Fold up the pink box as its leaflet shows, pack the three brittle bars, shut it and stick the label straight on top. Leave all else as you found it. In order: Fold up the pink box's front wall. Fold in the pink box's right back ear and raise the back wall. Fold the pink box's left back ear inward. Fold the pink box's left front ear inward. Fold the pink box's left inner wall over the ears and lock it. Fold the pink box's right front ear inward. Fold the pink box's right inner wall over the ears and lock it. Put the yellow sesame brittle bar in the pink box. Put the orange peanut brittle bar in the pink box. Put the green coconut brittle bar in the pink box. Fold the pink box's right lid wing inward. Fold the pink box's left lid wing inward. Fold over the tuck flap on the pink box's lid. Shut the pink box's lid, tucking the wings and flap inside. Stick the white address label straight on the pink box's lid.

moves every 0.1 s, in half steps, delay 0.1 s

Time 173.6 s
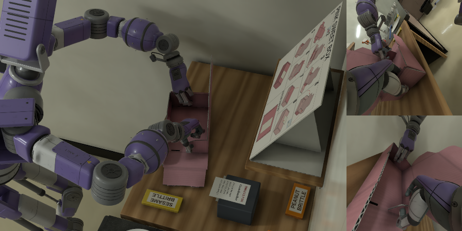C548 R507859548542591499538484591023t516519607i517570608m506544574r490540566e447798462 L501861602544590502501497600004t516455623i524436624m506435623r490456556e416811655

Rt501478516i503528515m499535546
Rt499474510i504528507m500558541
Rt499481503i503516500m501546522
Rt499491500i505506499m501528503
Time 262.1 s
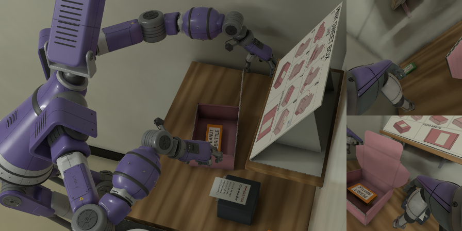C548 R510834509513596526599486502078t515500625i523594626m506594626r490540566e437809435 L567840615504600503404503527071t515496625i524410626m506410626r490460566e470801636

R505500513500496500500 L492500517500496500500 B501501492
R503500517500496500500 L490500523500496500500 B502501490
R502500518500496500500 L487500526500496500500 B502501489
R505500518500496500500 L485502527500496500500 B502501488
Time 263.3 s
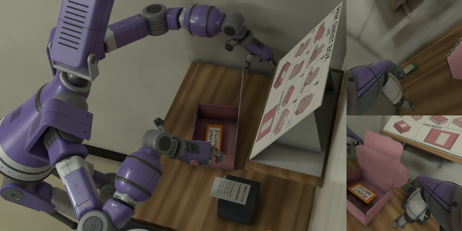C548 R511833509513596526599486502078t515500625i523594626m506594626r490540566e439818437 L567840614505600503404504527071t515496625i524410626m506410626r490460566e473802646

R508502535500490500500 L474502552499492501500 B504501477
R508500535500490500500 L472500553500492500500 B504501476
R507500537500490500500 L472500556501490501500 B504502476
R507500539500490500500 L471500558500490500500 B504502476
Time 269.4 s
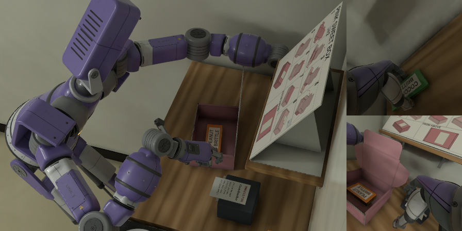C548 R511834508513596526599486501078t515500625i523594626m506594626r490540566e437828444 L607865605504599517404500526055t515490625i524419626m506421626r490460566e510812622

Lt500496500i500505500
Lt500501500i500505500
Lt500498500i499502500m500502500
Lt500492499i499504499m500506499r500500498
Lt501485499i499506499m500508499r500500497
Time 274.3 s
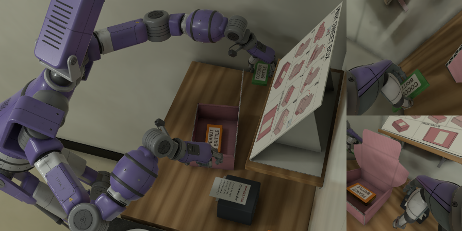C548 R511834508513596526599487501078t515500625i523594626m506594626r490540566e430825450 L569840614504599517403500524050t515489624i524423626m506423625r490457556e474802636

R502500483500504500500 L515500478500504500500 B496499508
R503500491 L509500487 B497499505
L504500493 B498500503
hold
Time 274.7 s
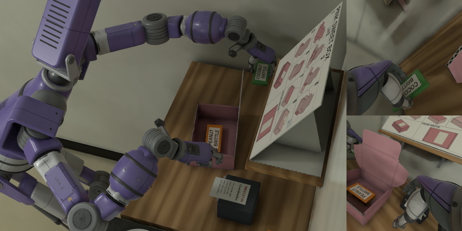C548 R511834507513596526599486501078t515500625i523594626m506594626r490540566e429825450 L569840614504599517403500524050t515489624i524423626m506423625r490457556e473801632

R500500500
L501500501
hold
hold
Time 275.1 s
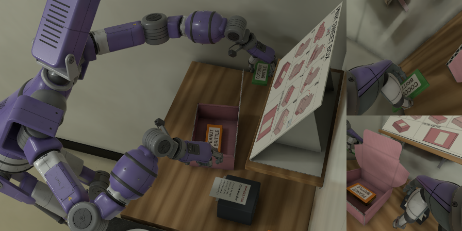C548 R511834508513596526599486501078t515500625i523594626m506594626r490540566e429825450 L569840614504598517403500524050t515489624i524423626m506423625r490457556e473801632

hold
L466498504
L431496510500498500500
L406498516
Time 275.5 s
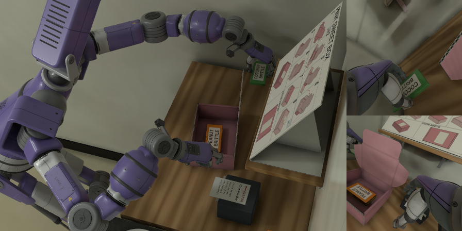C548 R511834508513596526599487501078t515500625i523594626m506594626r490540566e429825450 L563839615504598517403500523050t515489624i524423626m506423625r490457556e469803641

L397496514500498500500
L397498508499496501500e442500583
L397498503
L402496485500496503500
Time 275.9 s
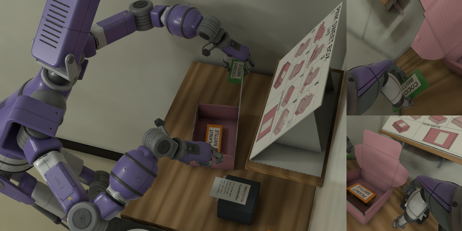C548 R511834508513596526599486501078t515500625i523594626m506594626r490540566e429825450 L544839617505598517402501521050t515489624i524423626m506423625r490457556e460804656

L415498457
L438498426500496503500
L463500408e531494466
L478502398e543494450
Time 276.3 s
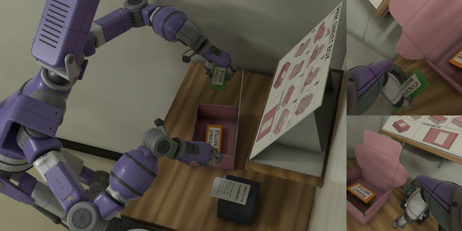C548 R511834508513596526599486501078t515500625i523594626m506594626r490540566e429825450 L528838604504598517402501519050t515489624i524423626m506423625r490457556e457803659

L485502396499498501500e547492440
L486502394499496501500
L488504396
L489510394500498500500
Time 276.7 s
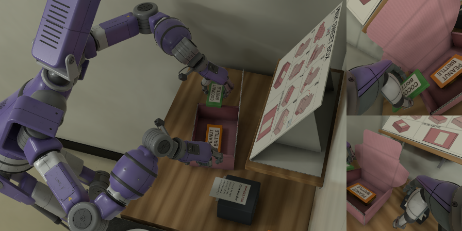C548 R511834508513596526599486501078t515500625i523594626m506594626r490540566e430825450 L525839582503599517401500517050t515489624i524423626m506423625r490457556e467803646

L490514396500498500500
L491516401500498500500
L491518407500498500500e527502418
L493516428e517500437
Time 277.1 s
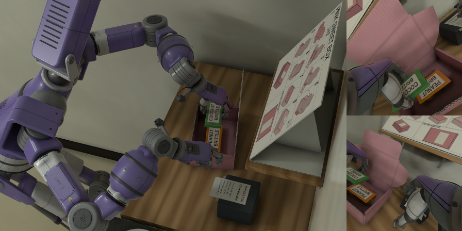C548 R511834508513596526599486501078t515500625i523594626m506594626r490540566e430825450 L523842563502599517401500515050t515489624i524423626m506423625r490457556e473804633

L497508462e507500469
Lm500508498
L500500497
hold
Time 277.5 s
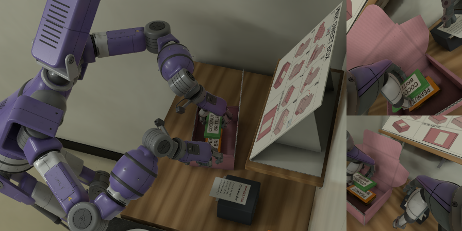C548 R511834508513596526599486501078t515500625i523594626m506594626r490540566e429825450 L523844556502598517401500515050t515489624i524423626m506423625r490457556e475804624

hold
L500504500
L499530501
L497558500
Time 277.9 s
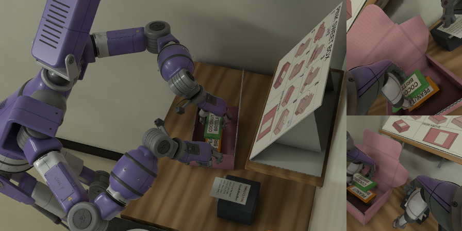C548 R511834508513596526599486501078t515500625i523594626m506594626r490540566e429825450 L523844556503599517401500515050t515489624i524423626m506423625r490457556e475804624

L499562499
L501544499
L500532500
L500524500
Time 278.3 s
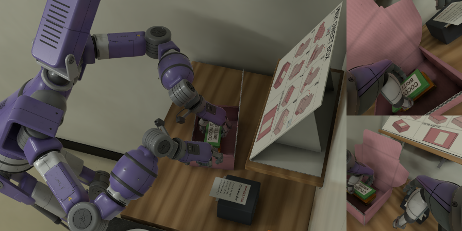C548 R511834508513596526599486501078t515500625i523594626m506594626r490540566e429825450 L523856555502598517401500515050t515489624i524423626m506423625r490457556e475810624

L500514500
hold
hold
hold
R508506488516506501500t500498500i500502500m500502500 Lt500492500i500504500m500504499
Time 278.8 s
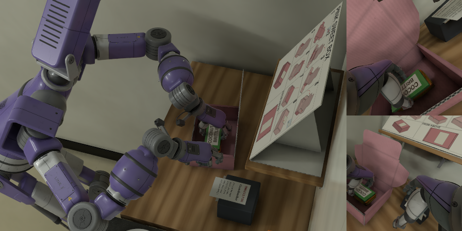C548 R511834508513596526599486501078t515500625i523594626m506594626r490540566e429825450 L523858555502598517401500515050t515489624i524424626m506424625r490457556e475812624

R516512474531510502500 Lt501500500i500501500m500501500
R521514465538514503500 Lt500501500i500499500m500499500
R527512471535512503500 Lt500501500i500498500m500498500
R550512484531512502500 Lt500501500i500497500m500497500
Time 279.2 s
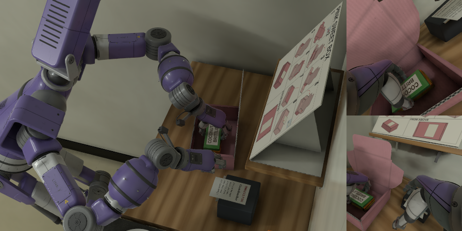C548 R514835503514589544599489491082t515498625i523596626m506595626r490540566e425829448 L523858555503599517401500515053t516491624i524422626m507423625r490457556e475812624

R570510504524508500500 L500502503t500502500i500497500m500497500
R565506547 L502516513492500500500t500507500i500490500m500490500r500501504e494504524
R543502578503502500500 L502528524483500503500t500510500i499486500m500486500r500502506
R521498563 L501528525483500503500t500507500r500503507
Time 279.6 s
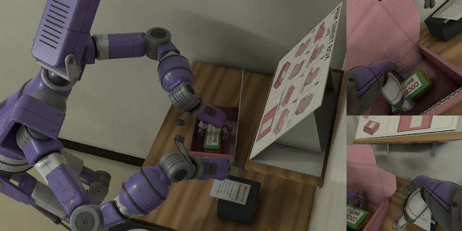C548 R525837506515582556599492486082t515498625i523596626m506595626r490540566e431832454 L523859556503599515401500515060t515493624i524418626m507418625r490457557e474812626

L501522520486500503500r500501505
R501500501 L502516513490500502500r500501504
L502514510492500500500t500499500r500500502
R499500501 L502514510492500500500
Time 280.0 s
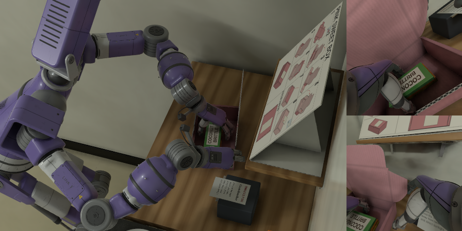C548 R528837514515582555599492485082t515498625i523596626m506595626r490540566e436832458 L523864560500600505401500515079t515500624i524407626m507407625r490460565e472816633

L502512510493500502500
L500512508
Lm499500501
Lt498500500
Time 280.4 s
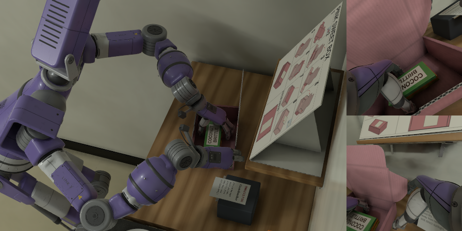C548 R528837514516582556599491485082t515498625i523596626m506595626r490540566e436832458 L523865561500600500401501515078t517500624i524406626m507407625r490460566e470817636

Lm498500501
Lt497499500
hold
R503502500 Lm498500501
Lt497499500
Lt497499500
Lt497499500
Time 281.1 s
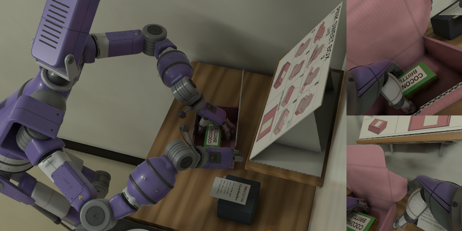C548 R528837514516582556599491485082t515498625i523596626m506595626r490540566e436832458 L523865561501600500401501515078t515500624i524406626m506406625r490460566e470817636

R501500501
Lt497499500
R489502503500500497500 L500514506
R468504505500500494500 L500516506
R452504510498500493500 L500518506
R450506519498500490500i500500499e462510476 Lt498498500
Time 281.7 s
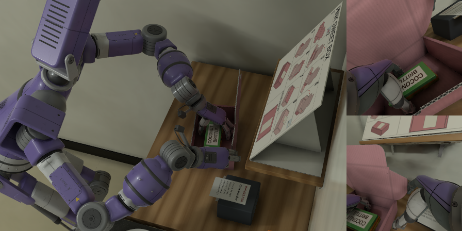C548 R524837514518581555598489485083t515498625i523596626m506595626r490540566e433833457 L523865561501600500401501515079t515500624i524406626m506407625r490460566e470817636

R456506530498500487500 Lm499500502
R466506540498500487500i501498500
R475506548498498487500i502496501
R485506554498498487500i502495501 Lt501497500m499498501
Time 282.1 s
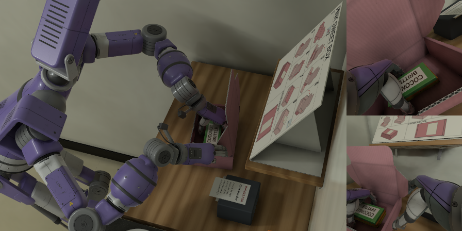C548 R515838521527580553596478484084t515498625i522599625m506596626r490540566e427837454 L524865562502600500401502515078t512501624i524406626m506408626r490460566e470817636

R498506555500498489500i503495501 Lt502497500m500497501
R508506553500498489500i503495501 Lt503496501
R516508548498498490500 Lm500497501
R524508542498498490500 Lt504496501
